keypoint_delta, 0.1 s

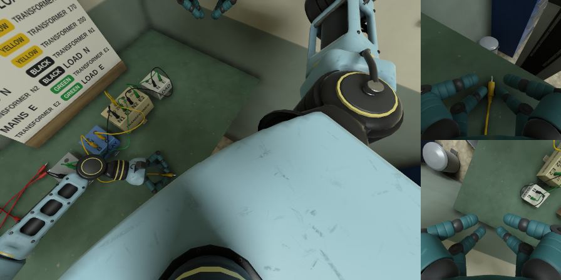R -7 268 468, 0 100 0, -100 0 5, 33, tips 19 -24 109, 19 24 109, -19 17 131, -19 -17 131. L -151 565 102, 79 61 4, 6 -1 -100, 32, tips 19 24 109, 19 -24 109, -19 -14 132, -19 16 131. Base. Head -40 68. Camera 593, 0 93 38, 100 0 0

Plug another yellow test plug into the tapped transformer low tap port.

R499500500501500500501500500i500500500m500500500r500500500 L464540498539427511538425502t500500500i500500500m500495500r500500500 B500500500
